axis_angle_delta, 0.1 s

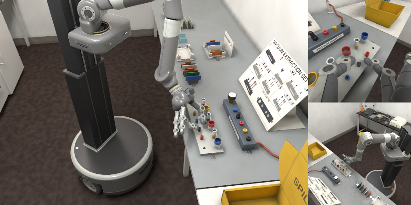R 674 -55 64, 79 -23 -57, -26 -96 3, 23, tips 0 -24 176, 30 125 157, 0 22 178, -30 125 157. Base. Camera 1005 -917 1006, -42 62 -67, 84 54 -3

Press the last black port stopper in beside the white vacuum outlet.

position: -0.1 0.0 -1.5; gripper: 2.3; thumb: 0.0 -0.1 -0.1; index: 0.0 0.0 0.0; middle: 0.0 0.1 -0.1; ring: 0.0 0.0 0.0
base: 0.0 0.0 0.0
